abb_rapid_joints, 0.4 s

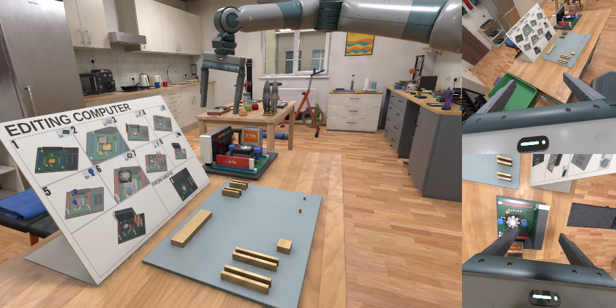R joints 108 40 -112 74 -80 78 -45, 753 -356 212, 15 -3 -99, 96 -23 16, 110. L joints 17 94 -6 100 -48 62 -63, 555 482 329, 48 -62 -62, -86 -47 -19, 128. Torso joints 741. Base. Camera 552 478 337, 19 -93 -32, -98 -19 -3
T_ROB_R: MoveAbsJ [108.2,40.2,-111.9,74.0,-80.0,77.7,-45.5], vmax, fine, tool0;
T_ROB_R: g_MoveTo 109.6;
T_ROB_L: MoveAbsJ [16.8,93.6,-5.8,100.3,-47.8,62.2,-62.9], vmax, fine, tool0;
T_ROB_L: g_MoveTo 128.0;
Set_torso [740.9];
Set_base [0.0,0.0,0.0];

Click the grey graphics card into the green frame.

T_ROB_R: MoveAbsJ [117.6,52.7,-115.7,108.0,-98.3,70.5,-21.1], vmax, fine, tool0;
T_ROB_L: MoveAbsJ [16.6,93.3,-5.4,100.2,-48.2,62.4,-62.6], vmax, fine, tool0;
